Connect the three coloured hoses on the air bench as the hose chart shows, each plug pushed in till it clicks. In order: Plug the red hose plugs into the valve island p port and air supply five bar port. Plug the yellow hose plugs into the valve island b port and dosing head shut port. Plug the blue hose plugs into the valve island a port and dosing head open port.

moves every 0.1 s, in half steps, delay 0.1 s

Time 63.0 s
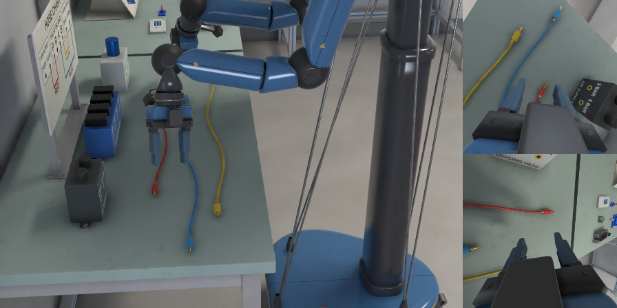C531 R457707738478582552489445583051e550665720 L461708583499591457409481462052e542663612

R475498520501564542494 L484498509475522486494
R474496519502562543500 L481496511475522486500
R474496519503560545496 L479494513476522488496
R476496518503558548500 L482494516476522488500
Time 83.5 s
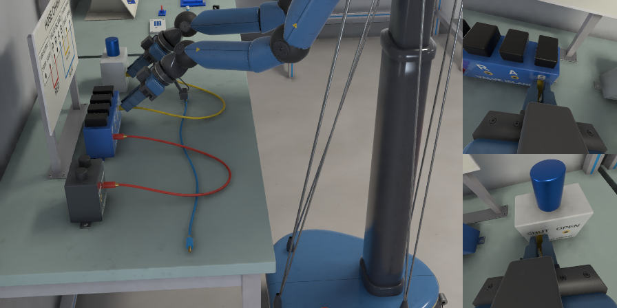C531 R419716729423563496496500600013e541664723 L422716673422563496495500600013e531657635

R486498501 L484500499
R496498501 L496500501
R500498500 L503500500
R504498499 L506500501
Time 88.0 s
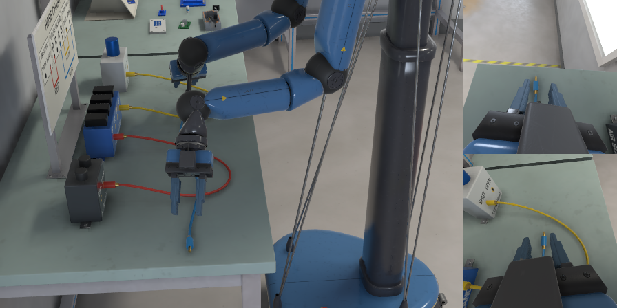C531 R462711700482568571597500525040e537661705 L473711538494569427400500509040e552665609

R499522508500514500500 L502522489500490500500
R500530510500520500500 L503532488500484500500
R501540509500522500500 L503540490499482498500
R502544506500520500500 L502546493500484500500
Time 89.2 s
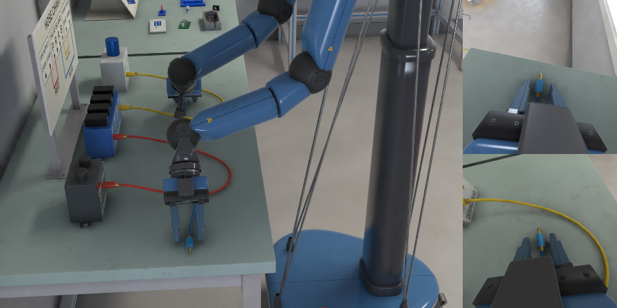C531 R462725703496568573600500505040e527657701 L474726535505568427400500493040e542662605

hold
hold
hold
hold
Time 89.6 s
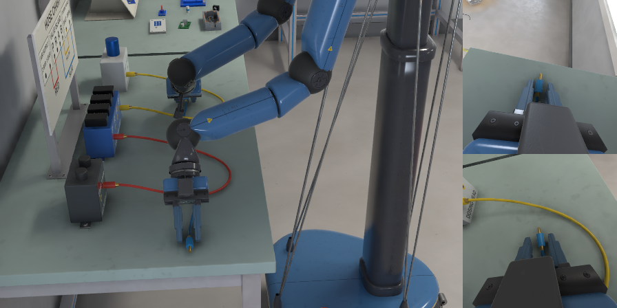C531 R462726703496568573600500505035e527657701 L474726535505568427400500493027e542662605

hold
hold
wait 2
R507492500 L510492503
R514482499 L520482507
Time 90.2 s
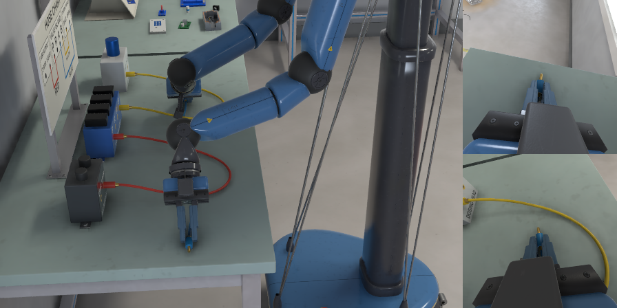C531 R462726703496568573600500505013e527657701 L474726535505568427400500493013e542662605

R527472500 L536472518
R539464506 L551464532498500501500
R547462517 L565462554
R551462529503498500500 L567462578497502500500
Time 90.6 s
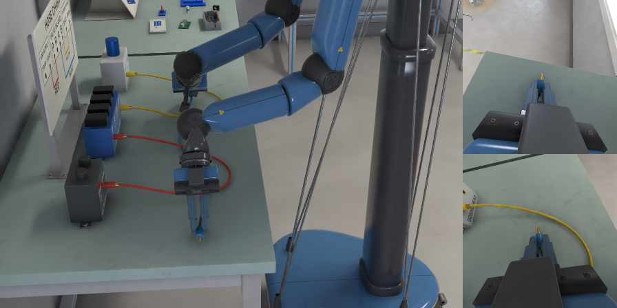C531 R466721703496568573600500506013e534660704 L479721538505568427400500493013e552665609

R541466539504488499500 L554466597494512499500
R526472546504476499500 L538472606494524499500
R511478549503464500500 L519478607497536500500
R500482547503456500500 L502480608500546500500
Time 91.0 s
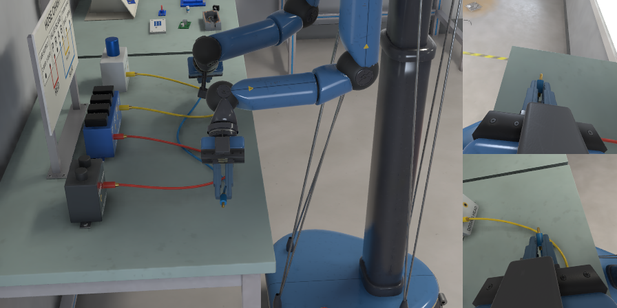C531 R476712711489567573599500515013e548665714 L493713559498566425400500503013e573665615

R491482546503452500500 L489482607500550500500
R483482545501452502500 L478486605500550500500
R476484542501452502500 L469488607500550500500
R469486542501450502500 L460488611502550499500
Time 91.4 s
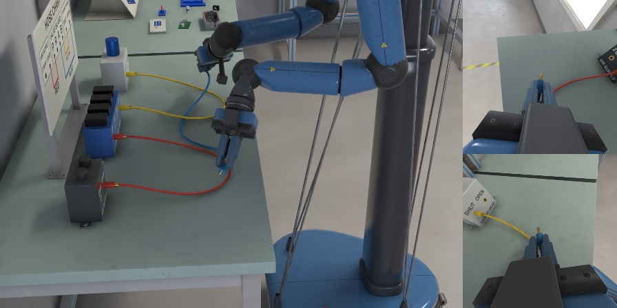C531 R475709720467566567590500545013e564665725 L492709580475565429406500534013e586663610

R462488543500450500500 L451488613503550500500
R458488541500450500500 L442488614503552500500
R452488540498450501500 L435488612502552499500
R447490536497452500500 L430490611502552499500
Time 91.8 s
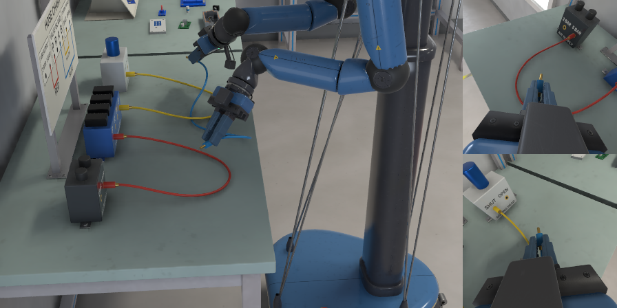C531 R467706731442567548563499578013e577664727 L481705607447566446428500570013e584663605

R442492535499452498500 L422492607502552499500
R438492533500452500500 L417494603502550499500
R434494531500452500500 L413494598503550498500
R428496527499454498500 L410496593503550498500
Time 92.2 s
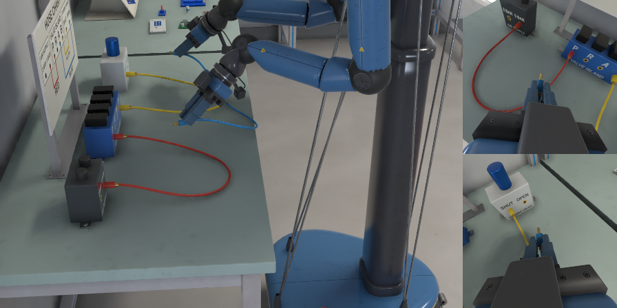C531 R455704738430567523531500595013e576664721 L465704630432567469459501591013e574665608

R426498527499458498500 L405500587502544499500
R426502524500466500500 L405502577502534499500
R434506521500478500500 L414506563502522499500
R445508516502490499500 L431508548500512500500
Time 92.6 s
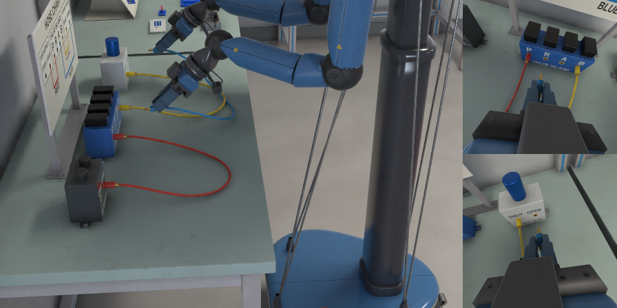C531 R438704744426568500500500600013e558666722 L445704649427568493490500600013e559665617

R463508510 L452508530
R479506505 L473506517
R493502500500500500500 L489502508
hold
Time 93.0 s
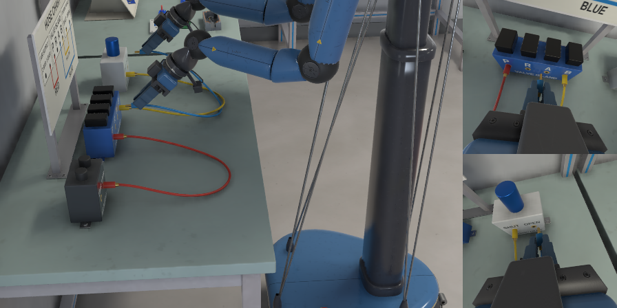C531 R429706747427568497495500600013e548665725 L434706656427568496495500600013e548664622

hold
R500500500
hold
hold
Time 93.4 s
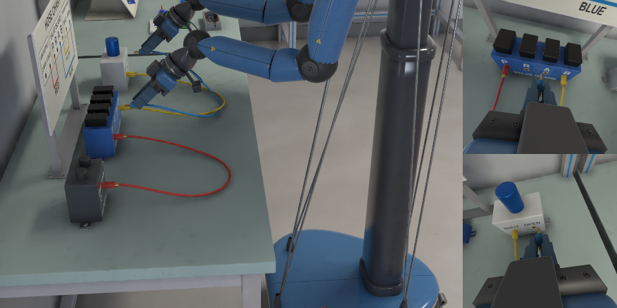C531 R429706747427568497495500600013e548665725 L433706656427568497495500600013e548664622

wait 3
R500500500 L500500500
R499506498 L497506502
R496514495 L495514504
R495522489 L493522508
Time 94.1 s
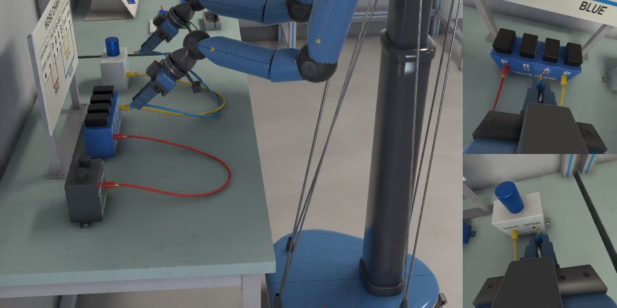C531 R429706747427568497495500600013e548665725 L433706656427568496495500600013e547664623

R493528488 L494528512
R493530488 L494530512
R493530488498500501500 L493530510
R493524490 L491524509
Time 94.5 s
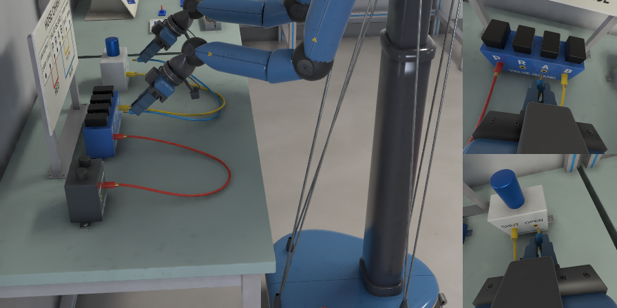C531 R427712745427568497495500600013e547665725 L431712658427568496495500600013e545663624

R492516493 L490516507
R489506495 L490508503
R486502498 L487502499
R484498499 L484498499
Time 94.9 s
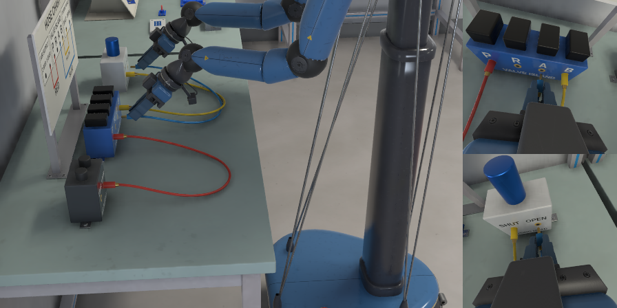C531 R425716743427568496495500600013e545664725 L429716660427568496495500600013e542662626

R484498499 L484498499
R483498500 L483498500
R483498500 L483498500
R480498500 L480500500
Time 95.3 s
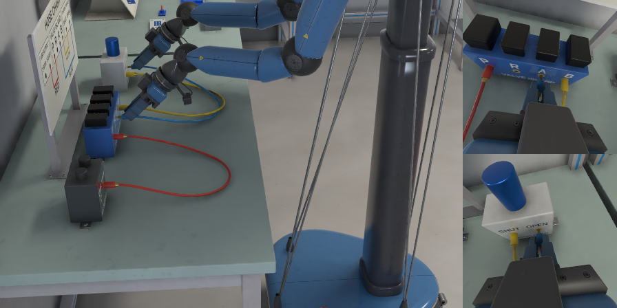C531 R422716743427568496495500600013e542664726 L426716660427568496495500600013e539661627

R474500499 L474500499
R473500500 L473500497
R470498500 L470498500
R466498500 L467498499
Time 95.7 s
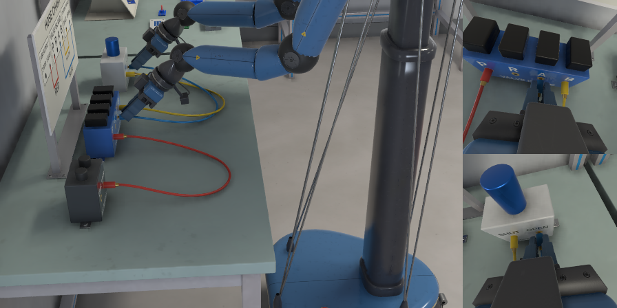C531 R421716743428569496495500600013e539663727 L424716660428569496495500600013e536660628

R463498500 L464498499
L470500500
hold
R470500500
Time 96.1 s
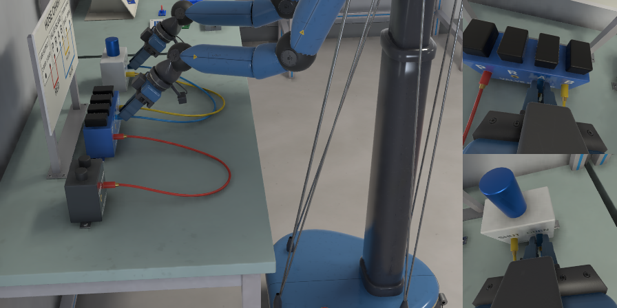C531 R419716743428570496495501600013e537663727 L423716660428570496495500600013e534659628

hold
R473500500 L473500500
R483500500 L483500500
R494500499 L494500499
R500500500 L502500499
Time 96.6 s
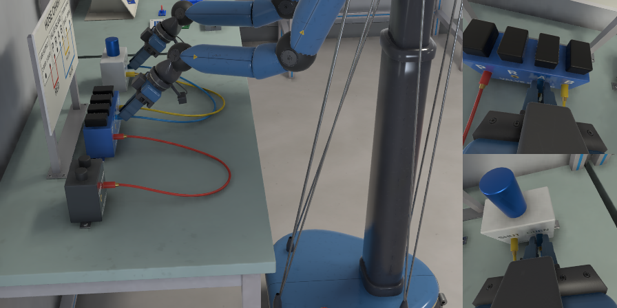C531 R419716743428569496495500600013e537663727 L423716660428569496495500600013e535659628

R504500499 L504500499
R504500499 L504500499
L504500499500500500500
hold
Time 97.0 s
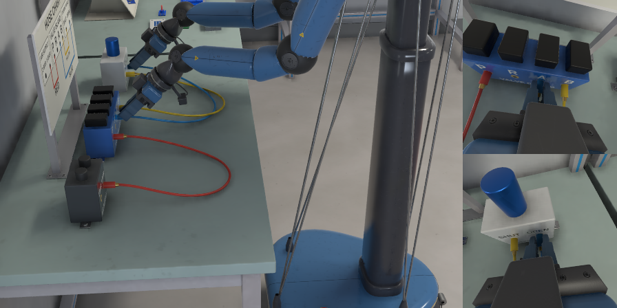C531 R419716743427568497496500600013e539663726 L423716660427568497495500600013e537660627

hold
R502500499500498500527 L502500499500500500527
R500500500 L502500499
R500500500 L500500500
R500498500 L500498500
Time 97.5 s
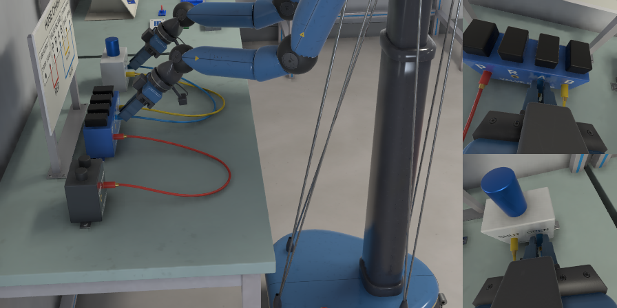C531 R419716743426568496495500600013e539663726 L423716660426568497495500600013e537660627

R504492499 L503492500
R513484501500500500520 L512484499500500500512
R526470501 L524470500
R536456501500500500509 L536456501500500500508
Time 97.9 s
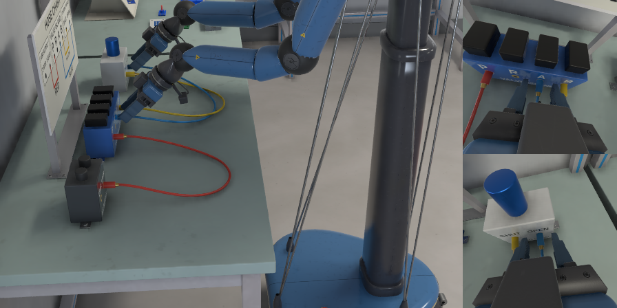C531 R420715743427568496495500600050e541664726 L424715660427568497495500600051e538661627

R546444501 L547444503
R551436502 L554438503
R547442503 L548442502
R538452502 L538452502
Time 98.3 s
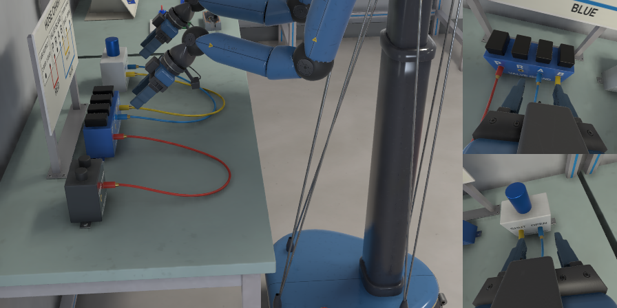C531 R430703743427568496495500600059e550665724 L434703660427568497496500600059e547663624

R526468501 L524468502
R514482502 L513482501
R506492501 L506492501
hold
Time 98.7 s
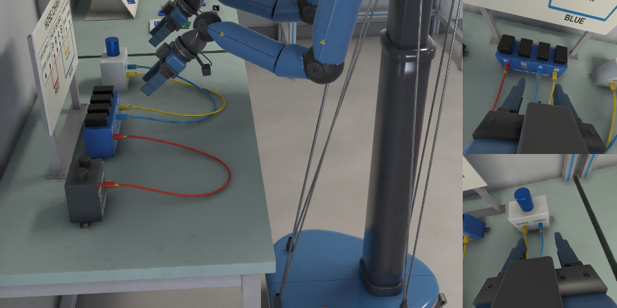C531 R436695743427568496495500600059e555666723 L440695660427568497496500600059e551664622

hold
hold
hold
hold
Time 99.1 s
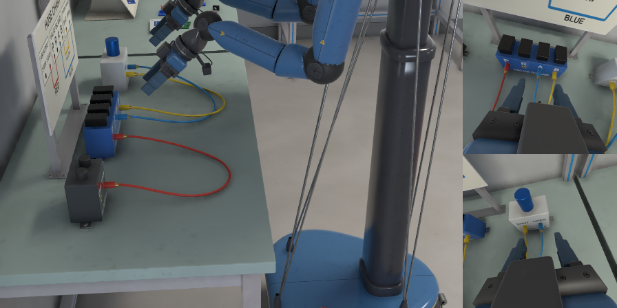C531 R437695743427568496495500600059e556666723 L440695661427568497496500600059e551664622

hold
hold
hold
hold
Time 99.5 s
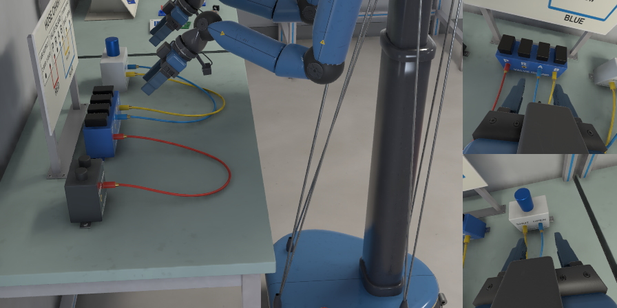C531 R437695743427568496495500600059e556666723 L440695661427568497496500600059e551664622

done
